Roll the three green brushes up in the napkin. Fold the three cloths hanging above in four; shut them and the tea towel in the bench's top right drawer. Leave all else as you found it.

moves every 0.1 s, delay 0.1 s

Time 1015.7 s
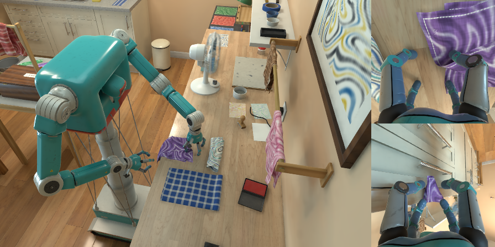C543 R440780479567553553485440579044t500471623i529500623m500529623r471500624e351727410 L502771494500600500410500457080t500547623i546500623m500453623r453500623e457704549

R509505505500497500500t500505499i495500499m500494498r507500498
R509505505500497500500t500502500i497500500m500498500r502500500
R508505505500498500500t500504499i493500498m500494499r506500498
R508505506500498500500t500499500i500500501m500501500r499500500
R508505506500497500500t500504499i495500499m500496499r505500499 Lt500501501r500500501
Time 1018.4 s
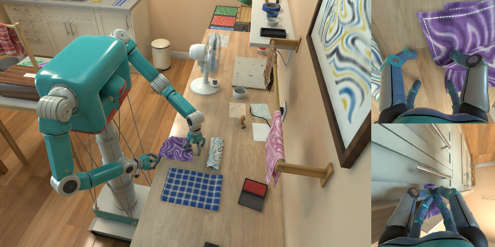C543 R450787485562553558479440577004t500491623i508500623m500509622r492500623e367729411 L502771494500600500410500457080t500547623i546500623m500453623r453500623e457704549

Rt500505500i495500500m500495500r505500500
Rt500507499i492500501m500493500r508500501
Rt500507499i491500501m500492502r509500501
Rt500509498i491500499m500490500r510500499
Rt500509496i487500495m500488495r513500495
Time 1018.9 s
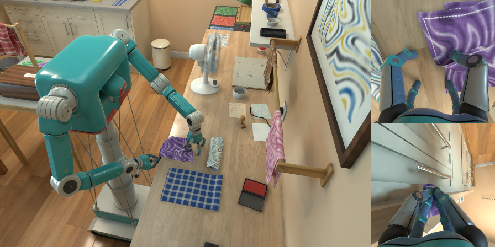C543 R450787485562553558479440577002t500493626i507500628m500508628r493500628e367729411 L502771494500600500410500457080t500547623i546500623m500453623r453500623e457704549

Rt500515491i478500489m500478489r522500489 Lr500500499
Rt500520487i470500483m500470483r529500483
Rt500521487i470500482m500469482r530500482
Lt500500501
Lr500500501
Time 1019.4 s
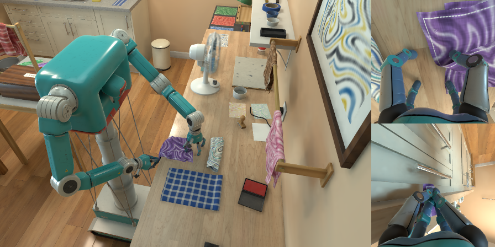C543 R450787485562553558479440577000t500494626i505500627m500506628r495500627e367729411 L502771494500600500410500457080t500547623i546500623m500453623r453500622e457704549

hold
Lr500500501
hold
hold
hold
hold
hold
hold
Lt500500499
hold
hold
hold
hold
hold
Lt500500501
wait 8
Lt500500499
hold
hold
hold
hold
Lt500500501
hold
hold
hold
